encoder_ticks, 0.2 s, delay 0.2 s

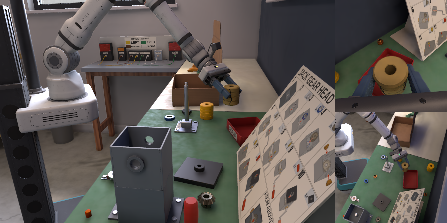R joints 29 39 104 -105 34 -46, 590 -433 151, 28 -78 -56, -94 -34 0, 53. Torso joints 487. Camera 67 -1211 421, 32 88 -34, 93 -36 -4
2379,2486,3230,848,2439,1530,53,487

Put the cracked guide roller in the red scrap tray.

2383,2578,3123,883,2443,1500,43,488
